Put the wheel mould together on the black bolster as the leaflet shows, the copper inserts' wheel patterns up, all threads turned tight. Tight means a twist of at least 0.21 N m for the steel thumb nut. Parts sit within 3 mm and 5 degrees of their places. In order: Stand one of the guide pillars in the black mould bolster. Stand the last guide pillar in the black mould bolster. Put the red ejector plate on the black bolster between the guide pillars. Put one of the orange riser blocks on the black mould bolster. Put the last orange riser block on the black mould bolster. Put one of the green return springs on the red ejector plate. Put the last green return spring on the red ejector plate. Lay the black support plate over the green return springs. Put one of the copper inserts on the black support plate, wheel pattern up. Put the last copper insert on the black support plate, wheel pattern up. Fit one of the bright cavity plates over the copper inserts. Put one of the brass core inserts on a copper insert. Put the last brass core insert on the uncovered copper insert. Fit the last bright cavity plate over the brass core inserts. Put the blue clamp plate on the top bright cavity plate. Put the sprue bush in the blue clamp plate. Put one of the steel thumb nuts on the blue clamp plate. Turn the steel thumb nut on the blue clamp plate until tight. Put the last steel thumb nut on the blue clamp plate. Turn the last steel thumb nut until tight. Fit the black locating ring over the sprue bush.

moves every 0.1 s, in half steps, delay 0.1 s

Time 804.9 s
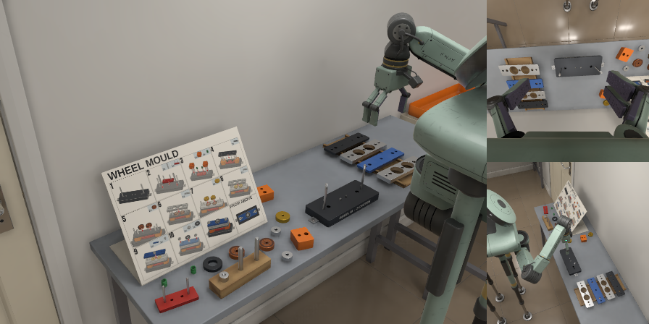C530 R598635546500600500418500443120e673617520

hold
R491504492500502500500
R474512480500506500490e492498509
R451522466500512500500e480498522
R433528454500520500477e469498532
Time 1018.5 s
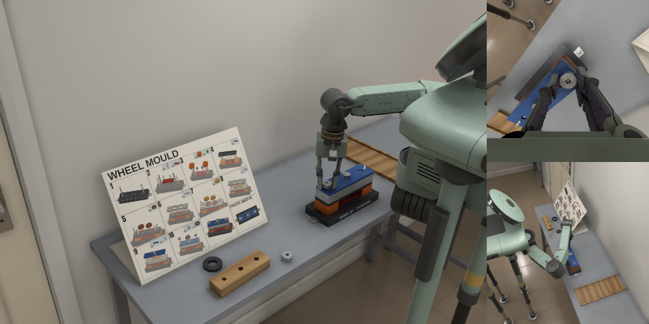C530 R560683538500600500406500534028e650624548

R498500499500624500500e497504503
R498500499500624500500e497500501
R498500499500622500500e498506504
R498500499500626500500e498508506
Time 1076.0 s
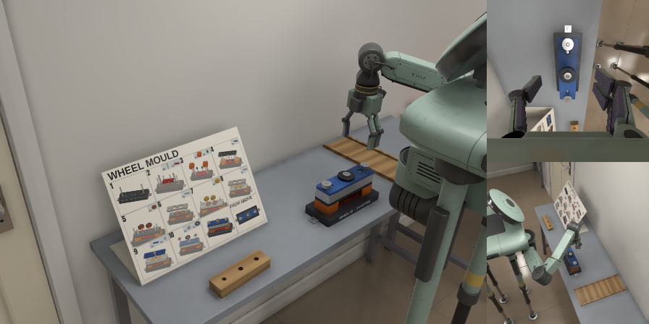C530 R585657558500600500562500422089e668624533

hold
hold
hold
hold
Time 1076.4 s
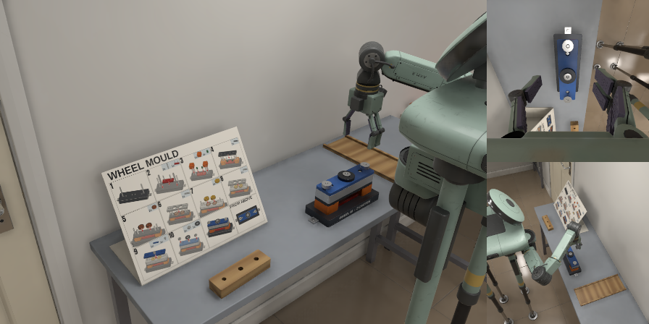C530 R585657558500600500562500422089e668624533

hold
hold
hold
hold
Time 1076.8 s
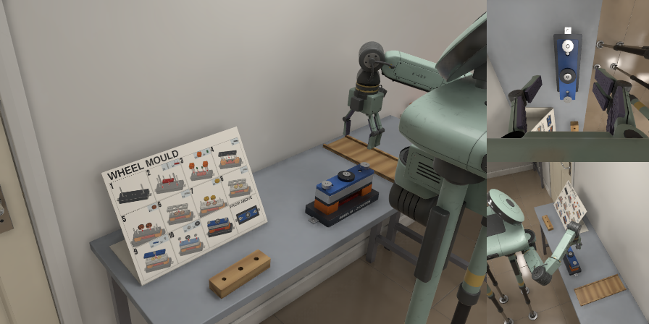C530 R585657558500600500562500422089e668624533

done
